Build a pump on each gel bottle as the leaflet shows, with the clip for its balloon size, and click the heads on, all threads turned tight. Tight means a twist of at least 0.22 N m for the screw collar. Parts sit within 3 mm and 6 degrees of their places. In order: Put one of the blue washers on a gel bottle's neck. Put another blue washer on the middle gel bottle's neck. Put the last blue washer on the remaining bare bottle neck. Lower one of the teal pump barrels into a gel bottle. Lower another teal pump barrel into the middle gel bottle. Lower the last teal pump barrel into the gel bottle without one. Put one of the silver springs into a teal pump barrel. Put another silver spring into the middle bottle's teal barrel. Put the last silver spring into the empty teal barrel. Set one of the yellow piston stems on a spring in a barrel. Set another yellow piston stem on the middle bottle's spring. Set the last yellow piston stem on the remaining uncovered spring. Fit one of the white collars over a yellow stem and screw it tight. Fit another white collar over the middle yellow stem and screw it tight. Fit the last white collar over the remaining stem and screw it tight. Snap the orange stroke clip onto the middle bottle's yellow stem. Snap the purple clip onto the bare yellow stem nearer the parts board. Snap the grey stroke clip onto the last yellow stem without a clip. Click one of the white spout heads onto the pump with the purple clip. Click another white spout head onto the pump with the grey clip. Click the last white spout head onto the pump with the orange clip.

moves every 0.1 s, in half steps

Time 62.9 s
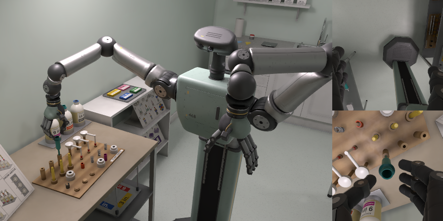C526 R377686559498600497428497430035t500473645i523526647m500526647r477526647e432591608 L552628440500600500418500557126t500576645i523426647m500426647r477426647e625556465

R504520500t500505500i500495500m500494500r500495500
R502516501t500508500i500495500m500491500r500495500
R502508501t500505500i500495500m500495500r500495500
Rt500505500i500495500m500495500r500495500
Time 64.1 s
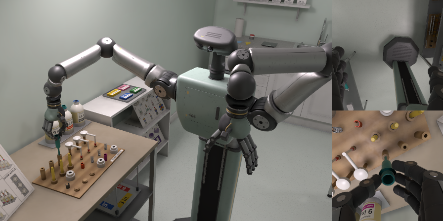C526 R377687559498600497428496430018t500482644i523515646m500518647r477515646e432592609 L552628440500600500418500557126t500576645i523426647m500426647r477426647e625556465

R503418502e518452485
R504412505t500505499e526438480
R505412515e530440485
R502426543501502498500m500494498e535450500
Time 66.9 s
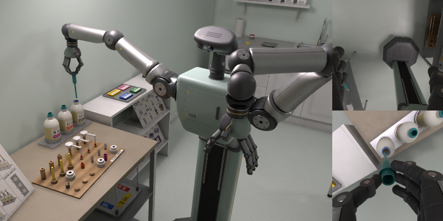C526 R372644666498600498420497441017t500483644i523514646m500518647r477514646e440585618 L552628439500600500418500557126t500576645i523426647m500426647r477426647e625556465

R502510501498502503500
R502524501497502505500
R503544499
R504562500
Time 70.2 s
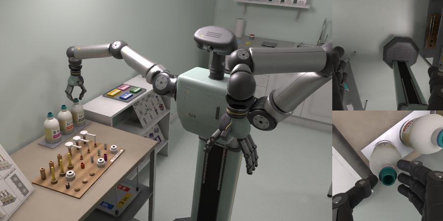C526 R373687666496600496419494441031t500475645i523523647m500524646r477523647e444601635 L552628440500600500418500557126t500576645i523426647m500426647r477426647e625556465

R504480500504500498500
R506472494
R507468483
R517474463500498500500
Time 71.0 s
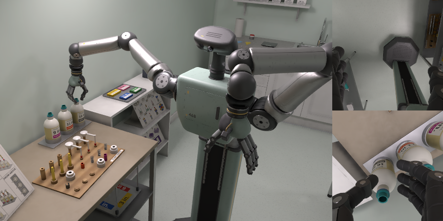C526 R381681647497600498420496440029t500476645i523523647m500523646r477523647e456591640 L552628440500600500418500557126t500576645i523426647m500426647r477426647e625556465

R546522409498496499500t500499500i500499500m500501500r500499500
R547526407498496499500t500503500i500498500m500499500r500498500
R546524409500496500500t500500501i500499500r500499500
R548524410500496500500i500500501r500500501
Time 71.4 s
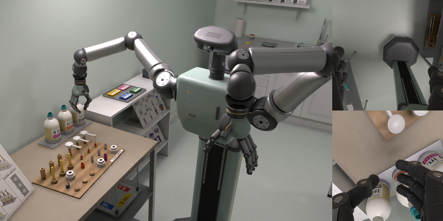C526 R390687627497600498422497437027t500478645i523521647m500522646r477521647e462591645 L552628440500600500418500557126t500576645i523426647m500426647r477426647e624556465

R549526408498494499500t500499500i500501500r500501500
R547526407
R545524411498496499500
R544522410499496502500
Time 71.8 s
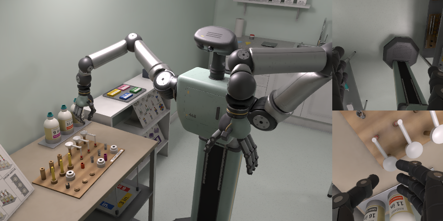C526 R400693607497600498424497435027t500477645i523522647m500522646r477522647e460594646 L552628440500600500418500557126t500576645i523426647m500426647r477426647e624556465

R546520406499496502500
R544518405498496499500
R542520404498494499500
R538526404
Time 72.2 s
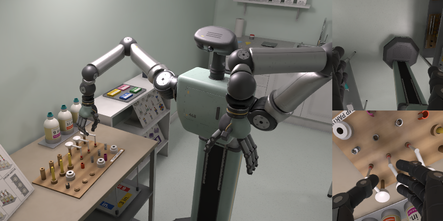C526 R409698586497600498427496432027t500477645i523522647m500522646r477522647e453600642 L552628440500600500418500557126t500576645i523426647m500426647r477426647e624556465

R536534407500496500500
R527546426e445538459
R520560447500498500500
R513556466
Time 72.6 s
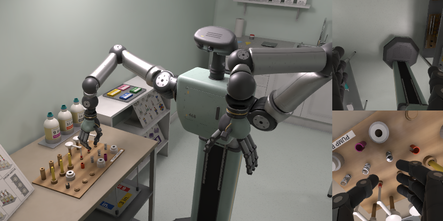C526 R415709569497600498428497431027t500477645i523522647m500522646r477522647e441609634 L552628439500600500418500557126t500576645i523426647m500426647r477426647e624556465

R507542483
R505522496
R504508500
hold
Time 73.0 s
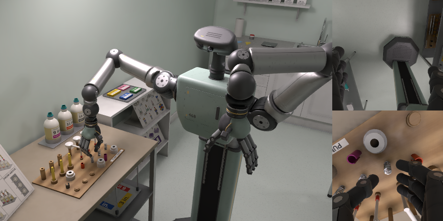C526 R416715567497600498428497431027t500477645i523522647m500522646r477522647e439613632 L552628440500600500418500557126t500576645i523426647m500426647r477426647e625556465

R502498501
hold
hold
R502508501498498499500
R503518499
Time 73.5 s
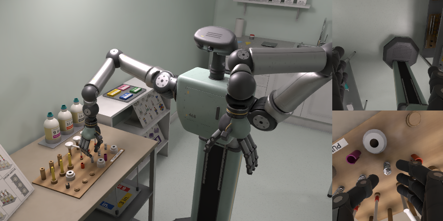C526 R416716567498600497429496430027t500477645i523522647m500522646r477522647e439613632 L552628440500600500418500557126t500576645i523426647m500426647r477426647e624556465

R503522499
R503522499t500501500i500498500m500499500r500498500
R502522501t500505500i500495500m500496500r500495500
R502518501m500492500
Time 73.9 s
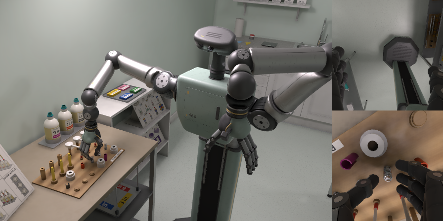C526 R416721567498600497429496430025t500478645i523520647m500521646r477520647e437615631 L552628440500600500418500557126t500576645i523426647m500426647r477426647e624556465

R503508499i500495500m500496500r500495500
Rt500504500i500495500m500496500r500495500
Rt500504500i500495500m500496500r500495500
R503498502t500504500
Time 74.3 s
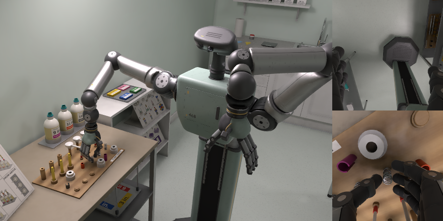C526 R416723567498600497429496430014t500483645i523514647m500515646r477514647e437615630 L552628440500600500418500557126t500576645i523426647m500426647r477426647e625556465

Ri500499500m500499500r500499500
Rt500503498i500499499m500499499r500499499
R502496501t500503499m500498499
R502486501502500501500t500504499i500498500m500496499r500498500
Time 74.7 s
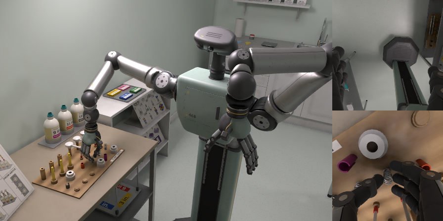C526 R416723567498600497429496430012t500485644i523512646m500515647r477512646e437615631 L552628440500600500418500557126t500576645i523426647m500426647r477426647e625556465

R502472501t500503499i500498500r500498500
R500448504
R494428510m500495499
R479420525
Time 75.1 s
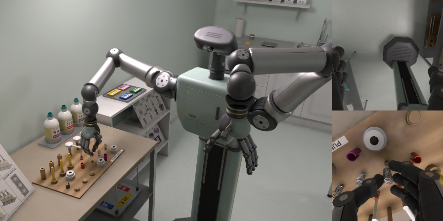C526 R415712568497600498429496430012t500486644i523510646m500515647r477510646e440611633 L552628440500600500418500557126t500576645i523426647m500426647r477426647e624556465

R462422541
R447432550e527452513
R438442554e520456505
R433448556e515458497
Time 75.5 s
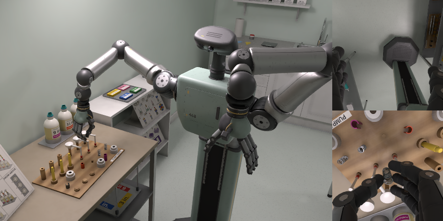C526 R403697578497600498429497430011t500485644i523510646m500515647r477510646e446601636 L552628440500600500418500557126t500576645i523426647m500426647r477426647e624556465

R431452555e507462488
R427452553e500470484
R427456550e494468475
R426458552e486472469
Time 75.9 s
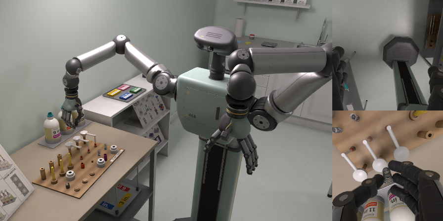C526 R387688590498600497429497430011t500485644i523510646m500515647r477510646e446593633 L552628440500600500418500557126t500576645i523426647m500426647r477426647e625556465

R423456552e481482466
R425460549e476478454
R421460551e472478442
R424464551e464492439
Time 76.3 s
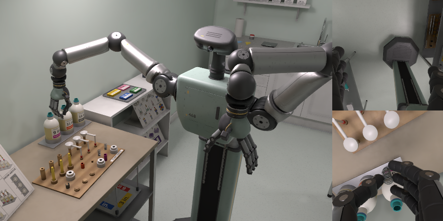C526 R369679601498600498429497430011t500485644i523510646m500515647r477510646e441588623 L552628440500600500418500557126t500576645i523426647m500426647r477426647e625556465

R424470551e458506434
R431480550e455514430
R440490546502502501500
R454496538
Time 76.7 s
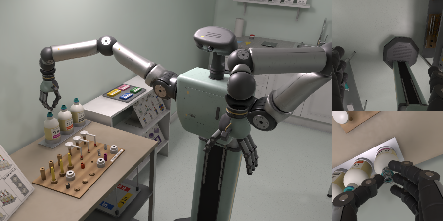C526 R353674611498600498429497430011t500485644i523510646m500515647r477510646e432591608 L552628440500600500418500557126t500576645i523426647m500426647r477426647e625556465

R472502523
R490502513
hold
R503498502499500502500
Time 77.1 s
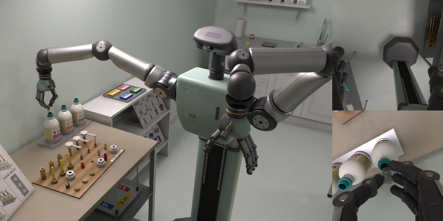C526 R349675615498600498428497430011t500485644i523510646m500515647r477510646e429594604 L552628440500600500418500557126t500576645i523426647m500426647r477426647e625556465

Rt500502500m500494498
hold
R503498502496500502500
R505500503491500507500
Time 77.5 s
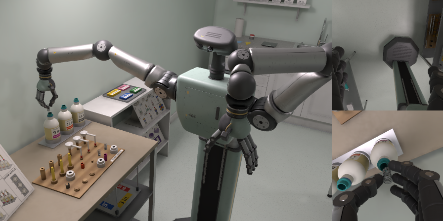C526 R349675614497600496429495430011t500485645i523510646m500514647r477510646e430594605 L552628439500600500418500557126t500576645i523426647m500426647r477426647e625556465

R509502505491500507500
R509504505491500507500
R507506504
R505506503
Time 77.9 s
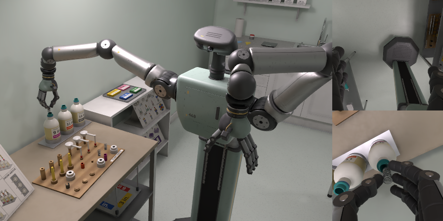C526 R350676615492599491429488431011t500485645i523510646m500514647r477510646e432595612 L552628440500600500418500557126t500576645i523426647m500426647r477426647e625556465

R506510501
R506512501
R505514503
R503516502
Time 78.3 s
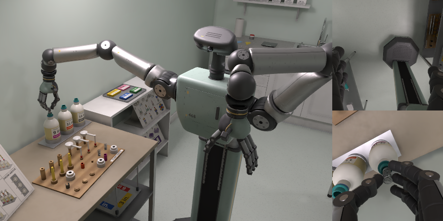C526 R350680616492599491429488431011t500484645i523510646m500514647r477510646e432597614 L552628440500600500418500557126t500576645i523426647m500426647r477426647e625556465

R504518500
R504518500
R504512500
hold
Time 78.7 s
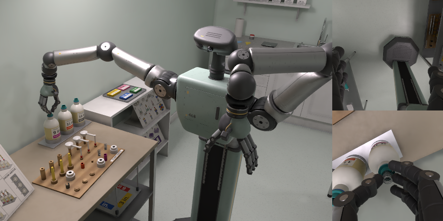C526 R350684616493599491429488431011t500484645i523510646m500514647r477510646e432599615 L552628440500600500418500557126t500576645i523426647m500426647r477426647e625556465

hold
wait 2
Rt500502499m500497499
R503498499t500501500m500499500
Rt500499500i500501500m500501500r500501500
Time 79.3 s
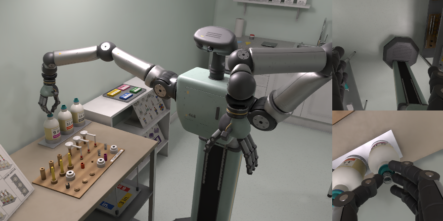C526 R350684616492599491429488431012t500484645i523510646m500514647r477510646e432599615 L552628440500600500418500557126t500576645i523426647m500426647r477426647e625556465

hold
Rt500498500i500502500m500501500r500502500
Ri500502500m500501500r500502500
Rt500496500i500505500m500504500r500505500
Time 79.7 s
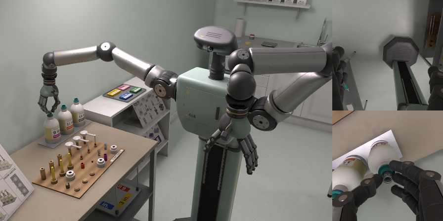C526 R350684615492599491429488431015t500483645i523512646m500516647r477512646e432599615 L552628440500600500418500557126t500576645i523426647m500426647r477426647e625556465

Rt500495499i500508500m500505499r500508500
Rt500496500
hold
Ri500502501m500501500r500502501
